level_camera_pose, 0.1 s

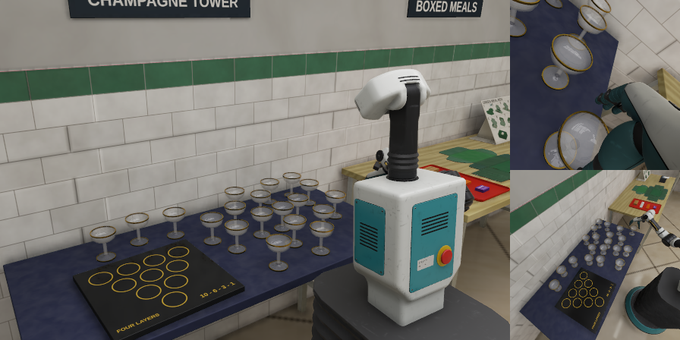R 488 697 1662, 0 100 -1, -49 0 87, 96, tips 15 -12 123, 21 106 124, 4 106 125, -13 107 122, -28 104 102. Base. Camera 825, 0 33 94, 100 0 0
R622674665500600499451500587096t500500500i500500500m500500500r500500500l500500500 B500500500

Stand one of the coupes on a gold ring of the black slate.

R622679666500600500451500587096
